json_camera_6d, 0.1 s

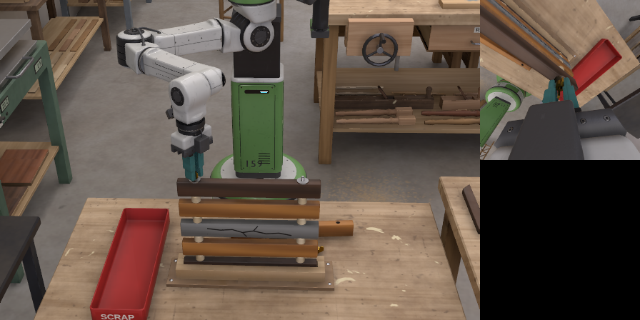R -115 31 1649, 2 85 53, -68 40 -62, 16. Base. Camera 1967, -2 -85 -53
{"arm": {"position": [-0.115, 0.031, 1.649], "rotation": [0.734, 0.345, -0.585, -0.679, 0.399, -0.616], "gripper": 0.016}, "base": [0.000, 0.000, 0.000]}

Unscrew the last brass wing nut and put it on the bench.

{"arm": {"position": [-0.114, 0.032, 1.649], "rotation": [0.955, 0.139, -0.263, -0.297, 0.508, -0.809], "gripper": 0.000}, "base": [0.000, 0.000, 0.000]}
